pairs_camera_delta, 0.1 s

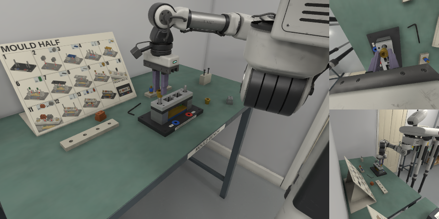R -15 -67 662, -3 86 50, -73 -36 57, 23. Base. Camera 418, 4 -86 -51

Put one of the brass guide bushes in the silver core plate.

position x=+0 y=+6 z=+4 rotation rx=+0.2 ry=-0.1 rz=+0.2 grip=-22 | base forward=+0 left=+0 turn_left=+0.0
